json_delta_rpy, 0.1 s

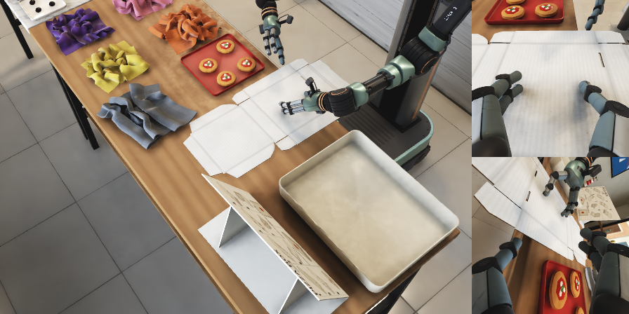R 494 -171 849, 43 82 -37, 54 9 84, 92, tips 0 -55 146, 12 54 147, -12 54 147. L 560 13 821, 7 -78 -63, -100 -2 -8, 90, tips 0 55 145, 12 -52 147, -12 -52 146. Base. Camera 1364 824 2133, -32 -47 -82, -81 59 -3

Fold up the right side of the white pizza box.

{"right": {"position": {"x": -0.7, "y": 1.9, "z": -2.5}, "rotation": {"roll": -0.1, "pitch": -1.5, "yaw": -0.2}, "grip": 0.74}}
